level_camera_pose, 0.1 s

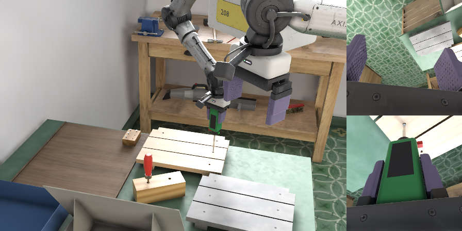R 191 872 1513, 0 100 0, -79 0 62, 42. L 149 355 667, 0 100 0, -60 0 80, 94. Base. Camera 1088, 1 50 87, 100 -2 0
R548718628500600500421500562042 L537589417500600500440500580094 B500500500

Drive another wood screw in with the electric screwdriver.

R548720628500600500422500562032
